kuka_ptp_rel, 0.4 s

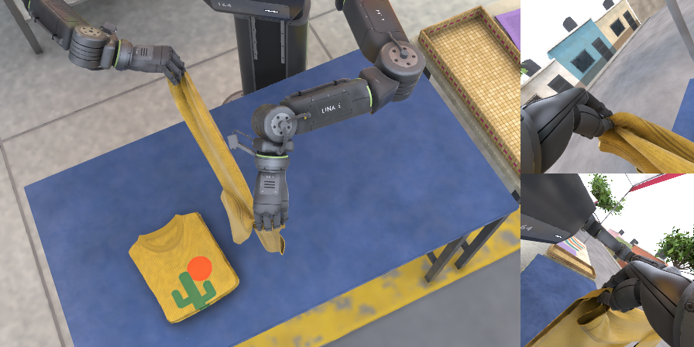R joints 89 67 -78 120 147 -59 -60, 368 -110 1176, -10 45 -89, -18 87 46, 0, tips 15 37 104, 18 48 107, 4 41 104, -11 38 102, -23 40 92. L joints 93 33 -81 86 45 -73 63, 685 148 1175, 30 4 -95, -95 -12 -30, 0, tips 12 -40 103, 19 -45 106, 3 -40 106, -11 -38 102, -23 -39 92. Torso joints 778. Base. Camera 1095 270 2268, -42 -12 -90, -20 98 -4

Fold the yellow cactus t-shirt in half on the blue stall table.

R: PTP_REL {A1 -0.27, A2 0.12, A3 0.32, A4 -0.45, A5 0.63, A6 -0.31, A7 -0.28}
L: PTP_REL {A1 0.15, A2 -0.43, A3 0.13, A4 -0.53, A5 0.11, A6 -0.10, A7 -0.23}
